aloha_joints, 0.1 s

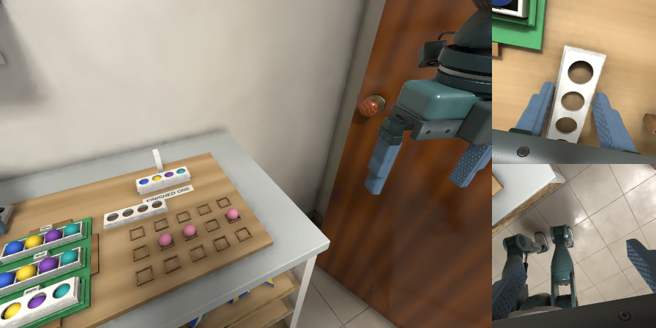R joints 129 64 -95 122 -60 106 -119, 323 -258 256, 0 0 -100, 0 -100 0, 110. L joints 100 62 -114 65 -79 79 19, 507 508 36, 0 0 -100, -31 95 1, 44. Torso joints 354. Base. Camera 116 -10 448, 81 -10 -58, -12 -99 0
[1.751, 1.075, -1.992, 1.133, -1.383, 1.375, 0.332, 0.40, 2.247, 1.125, -1.666, 2.129, -1.040, 1.845, -2.077, 1.00, 0.354, 0.000, 0.000, 0.000]

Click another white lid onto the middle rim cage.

[1.750, 1.075, -1.992, 1.133, -1.383, 1.375, 0.332, 0.29, 2.247, 1.125, -1.666, 2.129, -1.040, 1.845, -2.077, 1.00, 0.354, 0.000, 0.000, 0.000]
